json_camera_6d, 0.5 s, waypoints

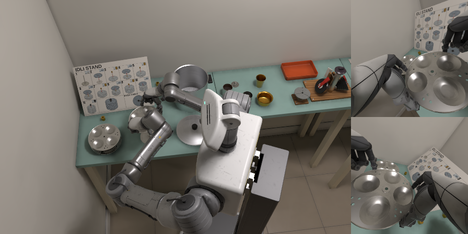R -130 -47 1752, -3 71 70, -92 -29 26, 64, tips 10 -4 134, 13 105 135, 7 47 77, -11 43 68. L -179 65 1675, 9 44 89, 96 20 -20, 65, tips 10 4 133, 14 -107 135, 7 -47 76, -11 -44 68. Base. Camera 1564, -5 -59 -81
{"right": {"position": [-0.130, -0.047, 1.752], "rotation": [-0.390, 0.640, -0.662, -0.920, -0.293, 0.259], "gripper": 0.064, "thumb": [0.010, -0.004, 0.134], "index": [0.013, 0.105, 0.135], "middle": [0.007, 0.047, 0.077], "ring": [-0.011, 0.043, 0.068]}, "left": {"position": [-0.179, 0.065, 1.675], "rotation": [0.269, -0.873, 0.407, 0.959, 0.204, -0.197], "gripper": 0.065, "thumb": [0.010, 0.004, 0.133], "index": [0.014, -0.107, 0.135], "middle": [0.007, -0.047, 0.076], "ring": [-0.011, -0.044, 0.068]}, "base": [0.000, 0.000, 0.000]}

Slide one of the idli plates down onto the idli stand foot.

{"right": {"position": [-0.128, -0.047, 1.752], "rotation": [-0.388, 0.639, -0.664, -0.921, -0.291, 0.258], "gripper": 0.048, "thumb": [0.010, 0.000, 0.135], "index": [0.016, 0.101, 0.136], "middle": [0.007, 0.047, 0.077], "ring": [-0.011, 0.043, 0.068]}, "left": {"position": [-0.174, 0.062, 1.677], "rotation": [0.270, -0.874, 0.403, 0.958, 0.205, -0.199], "gripper": 0.050, "thumb": [0.009, -0.001, 0.134], "index": [0.017, -0.102, 0.136], "middle": [0.007, -0.047, 0.076], "ring": [-0.011, -0.044, 0.068]}, "base": [0.000, 0.000, 0.000]}
